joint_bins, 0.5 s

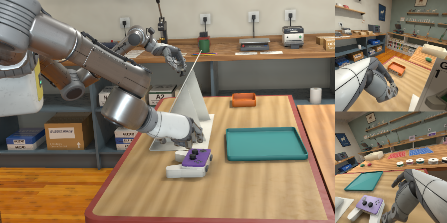R joints 4 109 -28 131 -166 13 -34, 474 -362 143, 28 68 -67, 92 -40 -2, 54, tips 11 3 134, 16 98 135, 7 47 80, -11 44 71. L joints 21 44 5 108 48 -73 58, 688 417 176, 29 -58 -76, -89 -45 0, 5, tips 16 -35 134, 17 -65 135, 7 -49 68, -12 -46 60. Torso joints 753. Base. Camera 172 -1546 553, 21 94 -26, 97 -24 -6

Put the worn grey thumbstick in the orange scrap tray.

128 128 128 128 127 128 129 132 128 128 128 128 128 128 128 128 128 128 128 128 127 104 117 95 62 149 156 0 128 128 128 128 128 128 128 128 128 128 128 128 128 128 128 128
